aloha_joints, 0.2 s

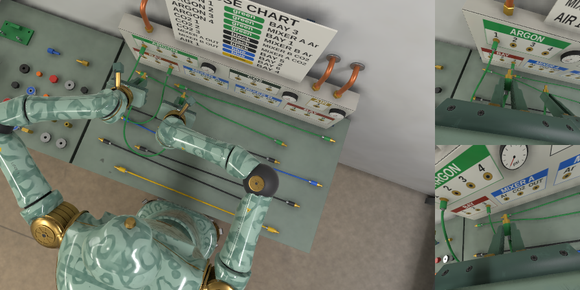R joints 118 4 -107 96 -139 76 -95, 566 80 1004, 64 19 -74, 2 -97 -24, 15. L joints 131 49 -110 119 -133 84 -129, 564 211 1070, 63 1 -77, 1 -100 0, 15. Torso joints 268. Base. Camera 311 -145 2072, 15 5 -99, 35 -94 0
[2.280, 0.854, -1.914, 2.070, -2.328, 1.459, -2.256, 0.13, 2.061, 0.072, -1.862, 1.669, -2.422, 1.328, -1.649, 0.13, 0.268, 0.000, 0.000, 0.000]

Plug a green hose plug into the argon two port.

[2.224, 0.816, -1.920, 1.976, -2.343, 1.400, -2.267, 0.00, 1.940, 0.045, -1.883, 1.544, -2.485, 1.249, -1.659, 0.00, 0.268, 0.000, 0.000, 0.000]
